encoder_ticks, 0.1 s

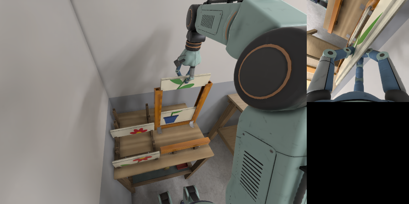R joints 7 14 72 1 84 -8, 493 -58 408, -1 0 -100, 100 1 -1, 9, tips 0 -16 145, 5 9 141, -5 9 142. Torso joints 209. Base. Head -12 46. Camera 55 195 739, 68 -14 -72, -20 -98 0
2129,2206,2869,2062,3006,1961,9,0,-16,145,5,9,141,-5,9,142,209,0,0,2048,1917,2570

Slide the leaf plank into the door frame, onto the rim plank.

2119,2204,2894,2047,2981,1973,32,0,17,121,-23,-13,109,24,-14,109,209,0,0,2048,1915,2570
